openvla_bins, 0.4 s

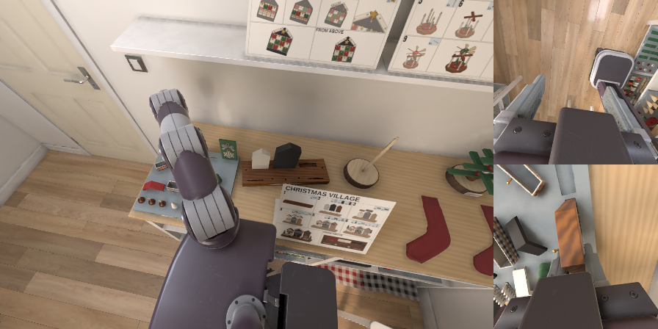R -297 -110 999, 1 47 88, 18 -87 46, 28. L -433 708 299, 0 52 86, 17 -84 51, 94. Base. Head -80 59. Camera 962, 0 -52 -86

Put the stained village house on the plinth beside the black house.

134 123 111 129 128 128 60 128 128 128 128 128 128 255 128 128 128 128 128
